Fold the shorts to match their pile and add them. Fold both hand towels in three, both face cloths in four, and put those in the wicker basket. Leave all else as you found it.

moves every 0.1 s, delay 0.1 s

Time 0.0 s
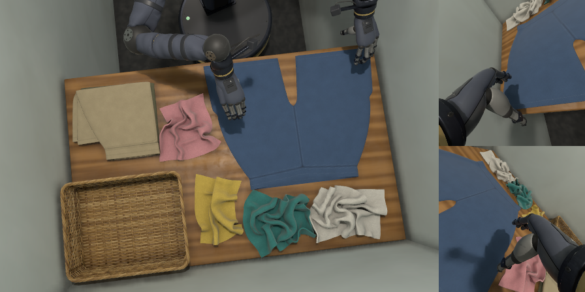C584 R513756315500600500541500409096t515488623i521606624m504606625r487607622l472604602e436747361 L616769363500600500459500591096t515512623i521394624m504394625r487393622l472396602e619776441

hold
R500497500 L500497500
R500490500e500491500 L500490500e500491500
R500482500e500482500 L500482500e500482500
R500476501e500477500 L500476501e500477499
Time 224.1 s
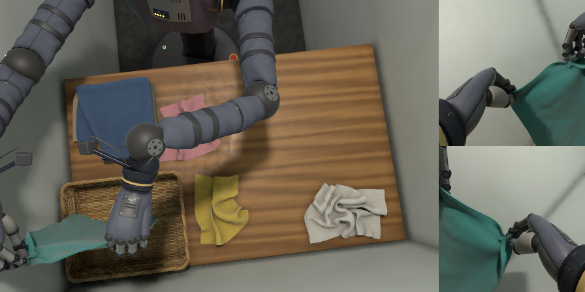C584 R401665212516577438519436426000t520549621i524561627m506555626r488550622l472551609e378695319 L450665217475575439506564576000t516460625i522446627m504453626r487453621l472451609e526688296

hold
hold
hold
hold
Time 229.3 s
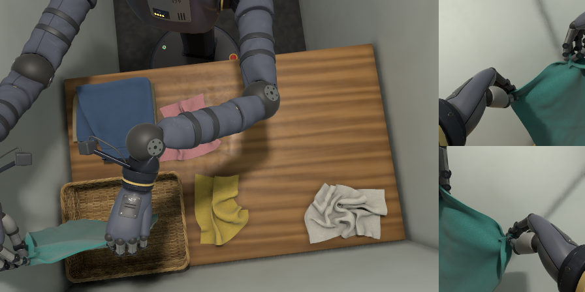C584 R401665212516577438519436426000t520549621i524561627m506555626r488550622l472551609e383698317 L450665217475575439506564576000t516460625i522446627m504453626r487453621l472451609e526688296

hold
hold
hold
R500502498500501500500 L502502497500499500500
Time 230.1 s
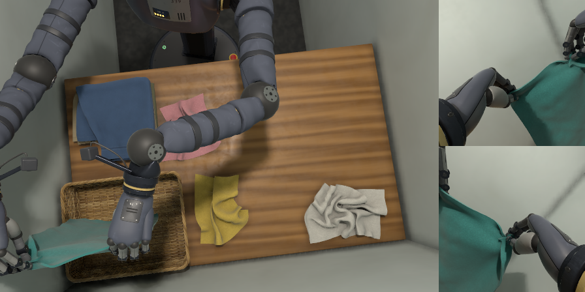C584 R402667208515575436517434427000t520549621i524561627m506555626r488548621l472551609e384698316 L451667214477574437505566575000t516460625i522446627m504453626r487453621l472451609e525689296

R504510485497503500500 L507511484498498499500
R503509485497503500500 L507510485497498498500
R503510486498503500500 L507511485
R503508488498502500500 L506508488498499499500
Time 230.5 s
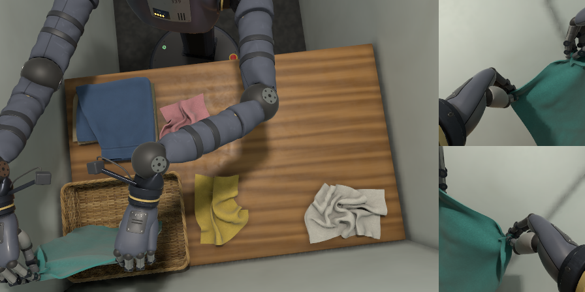C584 R404671202513573433514432428000t520549621i524561627m506555626r488548621l472551609e387699315 L453671207480572434505568573000t516460625i522446627m504453626r487453621l472451609e526691295

R502506491498502500500 L505506491
R500503496 L504503495499499500500
R499500499
hold
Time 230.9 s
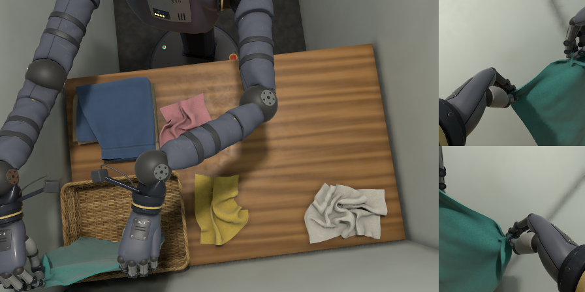C584 R405674198512572432513431429000t520549621i524561627m506555626r488548621l472551609e390700314 L454673204481571432505570572000t516460625i522446627m504453626r487453621l472451609e525692295

hold
hold
hold
hold
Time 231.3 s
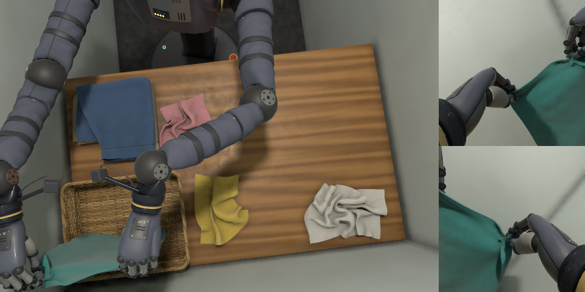C584 R405673198512572432513431429000t520549621i524561627m506555626r488548621l472551609e390700314 L454673204481571432505570572000t516460625i522446627m504453626r487453621l472451609e525693295

hold
hold
hold
hold
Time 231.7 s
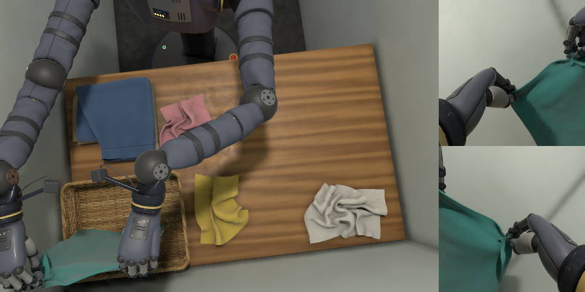C584 R405673198512572432513431429000t520549621i524561627m506555626r488548621l472551609e390700314 L454673204481571432505570572000t516460625i522446627m504453626r487453621l472451609e525693295

hold
hold
hold
hold
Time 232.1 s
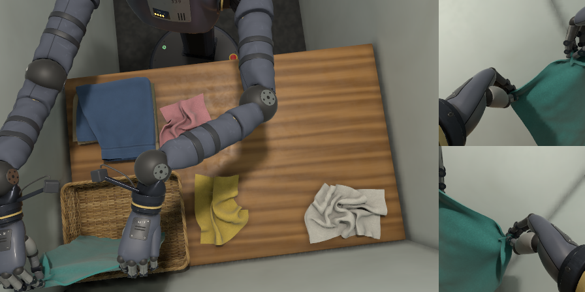C584 R405673198512572432513431429000t520549621i524561627m506555626r488548621l472551609e390700314 L454673204481571432505570572000t516460625i522446627m504453626r487453621l472451609e525693295

hold
hold
hold
hold
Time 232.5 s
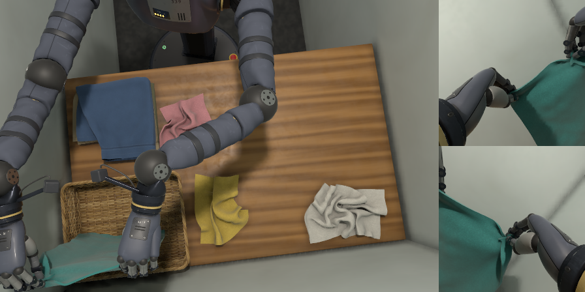C584 R405673198512572432513431429000t520549621i524561627m506555626r488548621l472551609e390700314 L454673204481571432505570572000t516460625i522446627m504453626r487453621l472451609e525693295

hold
hold
hold
hold
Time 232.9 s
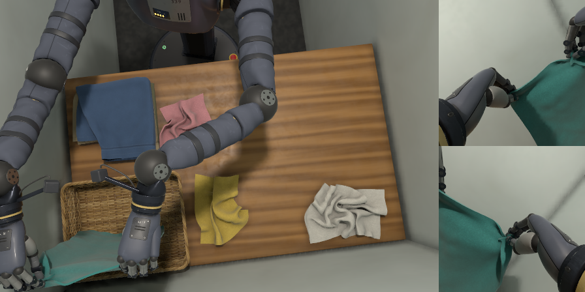C584 R405673198512572432513431429000t520549621i524561627m506555626r488548621l472551609e390700314 L454673204481571432505570572000t516460625i522446627m504453626r487453621l472451609e525693295

hold
hold
hold
hold
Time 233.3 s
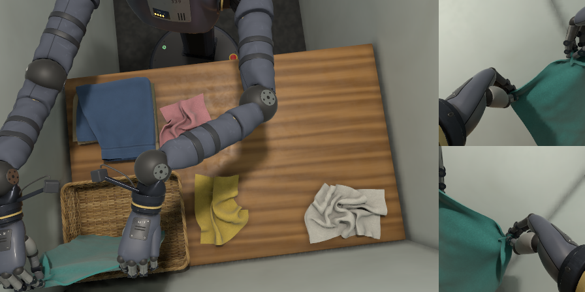C584 R405673198512572432513431429000t520549621i524561627m506555626r488548621l472551609e390700314 L454673204481571432505570572000t516460625i522446627m504453626r487453621l472451609e525693295

hold
hold
hold
hold
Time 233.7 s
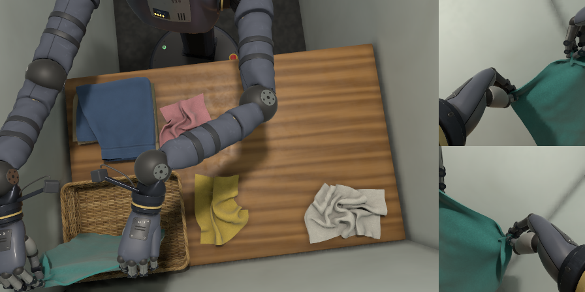C584 R405673198512572432513431429000t520549621i524561627m506555626r488548621l472551609e390700314 L454673204481571432505570572000t516460625i522446627m504453626r487453621l472451609e525693295

hold
hold
hold
hold
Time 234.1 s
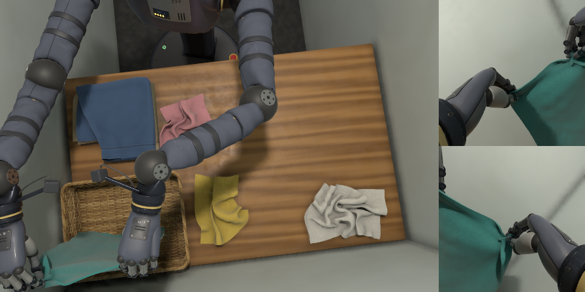C584 R405673198512572432513431429000t520549621i524561627m506555627r488548621l472551609e390700314 L454673204481571432505570572000t516460625i522446627m504453626r487453621l472451609e525693295

hold
hold
hold
hold
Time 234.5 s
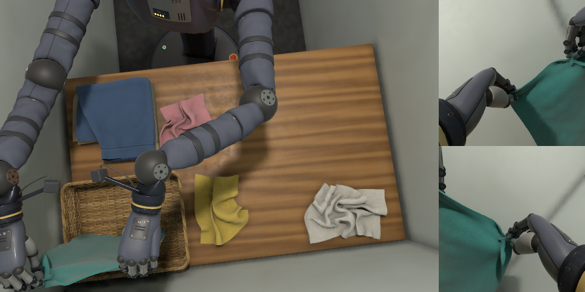C584 R405673198512572432513431429000t520549621i524561627m506555627r488548621l472551609e390700314 L454673204481571432505570572000t516460625i522446627m504453626r487453621l472451609e525693295

hold
hold
Re494496502
Re490494504
